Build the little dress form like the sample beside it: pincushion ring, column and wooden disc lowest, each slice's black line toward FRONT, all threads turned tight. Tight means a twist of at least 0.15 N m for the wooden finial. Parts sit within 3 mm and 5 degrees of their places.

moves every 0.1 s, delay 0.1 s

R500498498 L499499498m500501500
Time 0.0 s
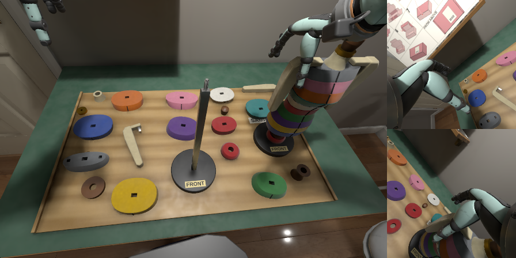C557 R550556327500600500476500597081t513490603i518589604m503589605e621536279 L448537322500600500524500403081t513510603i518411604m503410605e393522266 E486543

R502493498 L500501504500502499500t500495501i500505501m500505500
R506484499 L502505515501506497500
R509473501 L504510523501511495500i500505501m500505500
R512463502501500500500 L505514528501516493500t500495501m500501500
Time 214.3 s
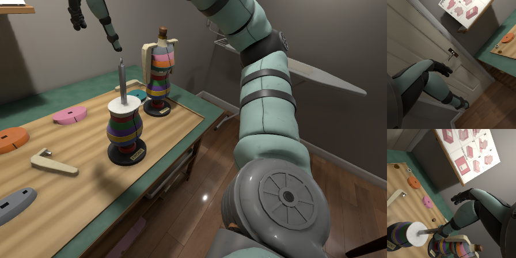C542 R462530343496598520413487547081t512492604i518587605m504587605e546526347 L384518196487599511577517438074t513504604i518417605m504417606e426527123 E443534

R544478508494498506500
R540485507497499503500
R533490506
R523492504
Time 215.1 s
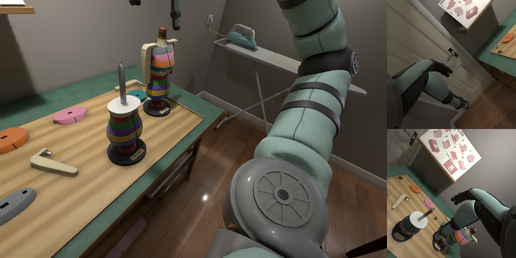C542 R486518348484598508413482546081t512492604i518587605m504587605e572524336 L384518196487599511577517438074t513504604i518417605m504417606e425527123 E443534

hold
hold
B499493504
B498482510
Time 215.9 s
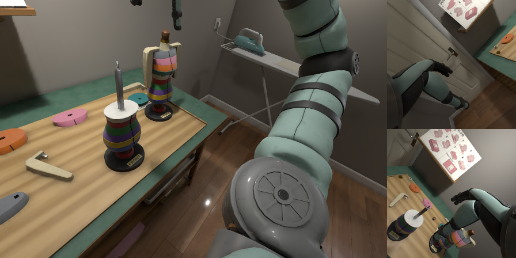C541 R486518348484598508413482546081t512492604i518587605m504587605e572524334 L384518196487599511577517438074t513504604i518417605m504417606e424526123 E443534

B495438535
B496437536
B496439536
B496442534
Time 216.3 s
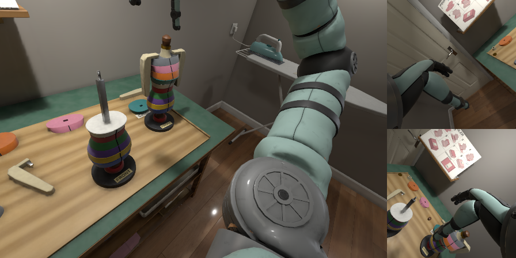C542 R486518348484598508413482546081t512492604i518587605m504587605e571524333 L384518196487599511577517438074t513504604i518417605m504417606e421527122 E443534

B496448530
B496457524
B497468518
B498480512
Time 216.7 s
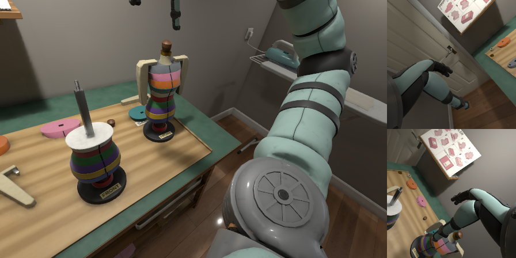C542 R486519348484598508413482547081t512492604i518587605m504587605e570524333 L383518196486599510577517438074t513504604i518417605m504417606e422527121 E443534

B499491506
B497493504
B494484509
B490472516
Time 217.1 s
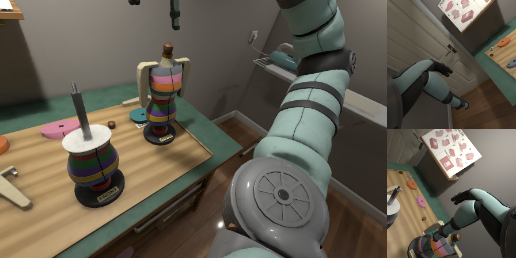C541 R486518347485598509413482546081t512492604i518587605m504587605e572524336 L384519196487599511577517438074t513504604i518417605m504417606e426527124 E443534

B486461522
B482452527
B480446531
B479442534
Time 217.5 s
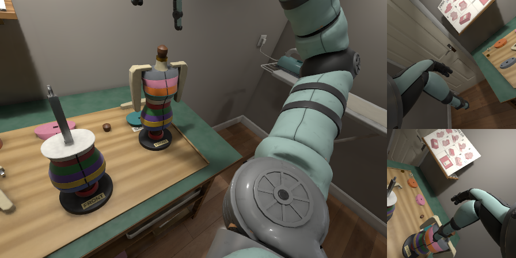C542 R487518348484598508413482547081t512492604i518587605m504587605e572524333 L384518196486599511577517438074t513504604i518417605m504417606e422526123 E443534

B479441534
B480442534
B481445532
B482451528
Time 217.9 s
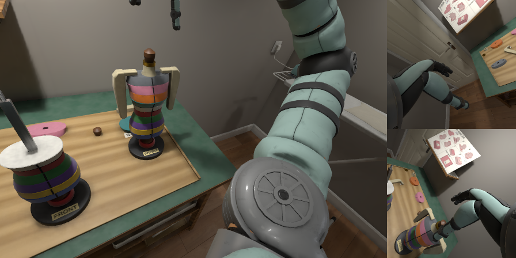C542 R486518348484598508413482546081t512492604i518587605m504587605e571524336 L384518196487599511577517438074t513504604i518417605m504417606e425527124 E443534

B485460523
B489469518
B493481511
B496492505
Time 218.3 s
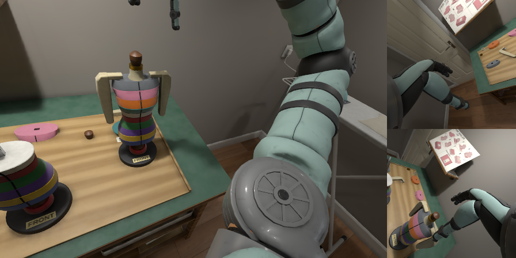C542 R485519348484598508413482547081t512492604i518587605m504587605e569524334 L383518196486599510577517438074t513504604i518417605m504417606e422527122 E443534

R497497496 B496494504
B490486510
B483475517
B477466523
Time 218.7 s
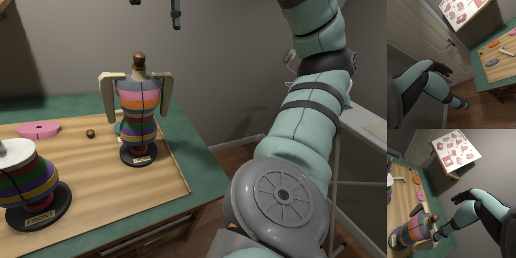C541 R486518348485599509413483546081t512492604i518587605m504587605e574524337 L384519196488599511577517438074t513504604i518417605m504417606e428527124 E443534

B472458528
B467452532
B465449535
B465448536
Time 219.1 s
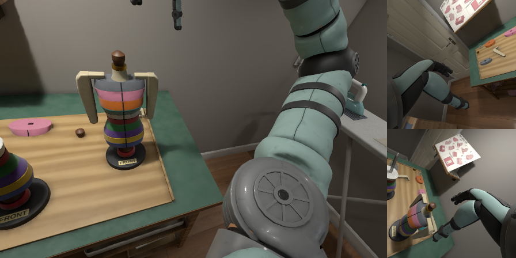C542 R486518348484598508413482546081t512492604i518587605m504587605e570524334 L384518196486599511577517438074t513504604i518417605m504417606e421527124 E443534

B466449535
B468452533
B471457529
B476464524
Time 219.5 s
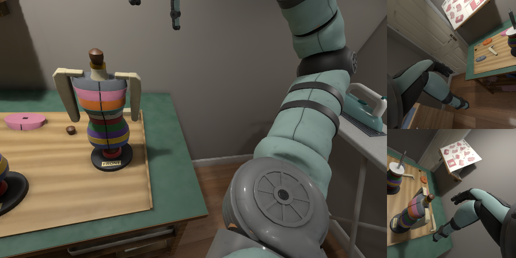C542 R486518348484598508413482546081t512492604i518587605m504587605e570524334 L384518196487599511577517438074t513504604i518417605m504417606e421527123 E443534

B482473519
B488483512
hold
hold
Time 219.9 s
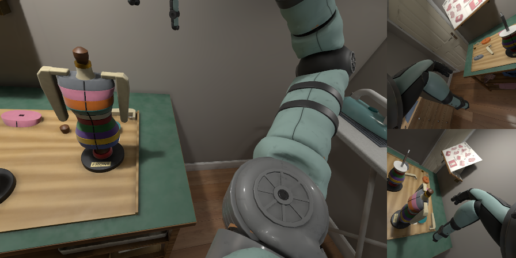C542 R485518348484598508413482546081t512492604i518587605m504587605e569524335 L383518196486599510577517438074t513504604i518417605m504417606e423527123 E443534

hold
hold
hold
hold
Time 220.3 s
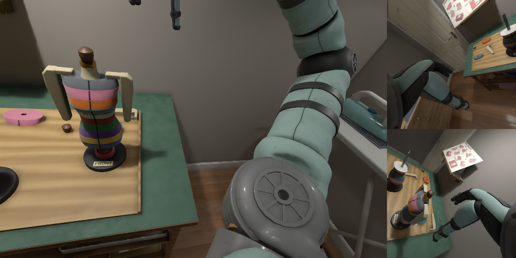C542 R486518348485598508413482546081t512492604i518587605m504587605e572524336 L384519196487599511577517438074t513504604i518417605m504417606e426527124 E443534

hold
hold
hold
R500502499 L500502499
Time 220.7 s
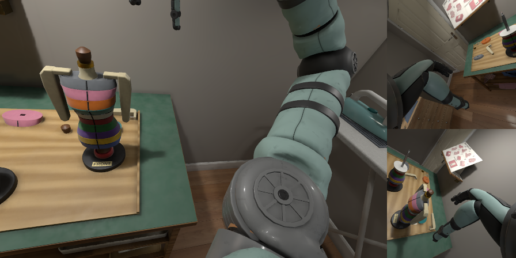C542 R486518348484598508413482546081t512492604i518587605m504587605e572524336 L384518196487599511577517438074t513504604i518417605m504417606e425527123 E443534

R500510501e499508499 L500510500e495512503
R499518502e498515498 L499518501500500499500e490524506
R499524501499500499500e503515491 L498524502e486532508
R499523500e509508481 L499523501e486533507
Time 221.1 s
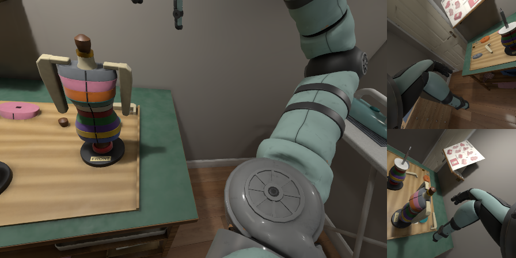C542 R488519347485598508413483547081t512492604i518587605m504587605e575521333 L386519195488599511577516438074t513504604i518417605m504417606e425527123 E443534

R502519498e509505476 L502520498e488531507
R505511496501500501500e505506477 L505511496500500501500e491524507
R506501496e504501480 L506501495
Re502496489 L505497497
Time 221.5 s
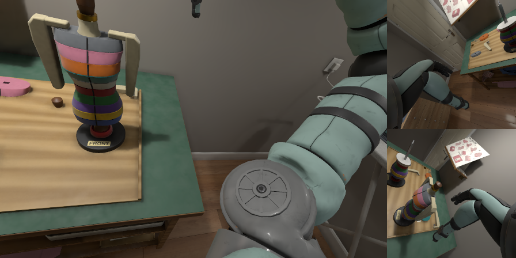C544 R497514341485599508414483548081t512492604i518587605m504587605e586512318 L392514191487599511576517437074t513504604i518417605m504417606e426528122 E443534

R503497499500500501500
hold
L501500500500500500500
hold
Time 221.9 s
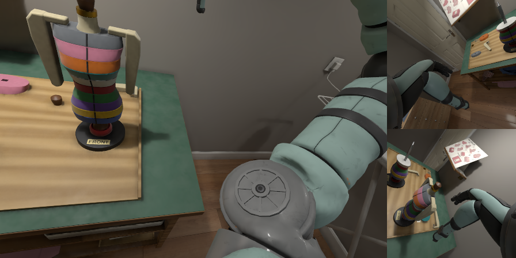C544 R497513341484598509414482548081t512492604i518587605m504587605e587511315 L393513190487599511576517437074t513504604i518417605m504417606e425528122 E443534

Re497506509
Re494513518
Re491516522
R500499501t500499500i500501500m500501500e488516524 L501499500
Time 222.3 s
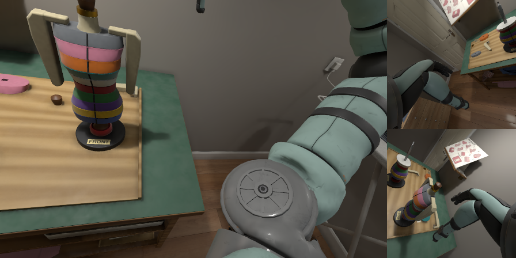C544 R497513341484598508414482548081t512492604i518587605m504587605e586513318 L393513191487599511576517437074t513504604i518417605m504417606e425528122 E443534

R493498506500497499500e480515528
R484497513500494499500e468516534
R475499521500490499500e448527546
R467502528499486498500e434534547
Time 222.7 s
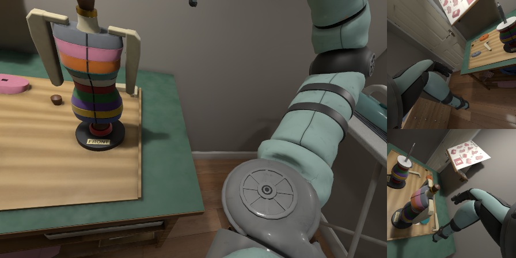C544 R492512345485599507411483542081t512491604i518588605m504588605e578520330 L393513191487599511576517437074t513504604i518417605m504417606e425528122 E443534

R462510533499482497500e435530534
R459517532500479497500e440525522
R462526530500478497500
R467533528501479497500
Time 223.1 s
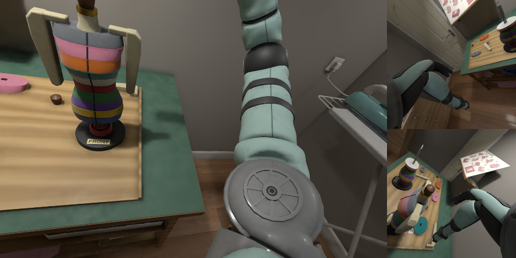C544 R476518359488599501402488515081t512491604i518588605m504588605e551533345 L393513191487599511576517437074t513504604i518417605m504417606e426528122 E443534

R471540525501479498500
R474544522501479498500
R478548519502481497500
R482551515502482497500
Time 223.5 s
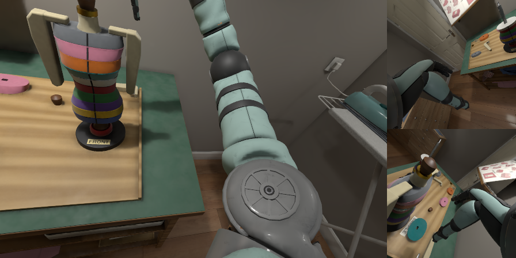C544 R464534369491600498401491487081t512491604i518588605m504588605e535543348 L393513190487599511576517437074t513504604i518417605m504417606e426528122 E443534

R486553511501482498500
R489553507501483498500e478527496
R492554505502484498500
R493554502502485498500
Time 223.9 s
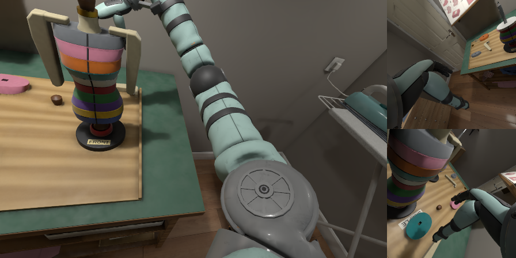C544 R457561375496600497410495457081t512491604i518588605m504588605e526554348 L393513191487599511576517437074t513504604i518417605m504417606e426528122 E443534

R496552499502486498500
R498549498502487498500
R500541497501490499500
R502533496501492499500
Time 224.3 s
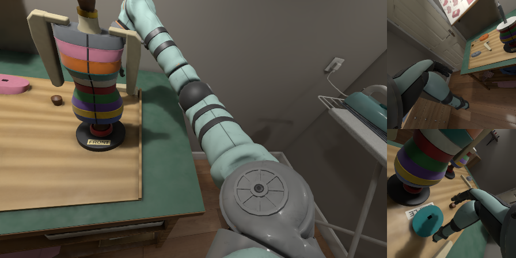C544 R455585375499600499420499439081t512491604i518588605m504588605e521565345 L393513191487599511576517437074t513504604i518417605m504417606e426528122 E443534

R502524496501495499500
R502517497500498500500
R501509498500499500500
R501501499
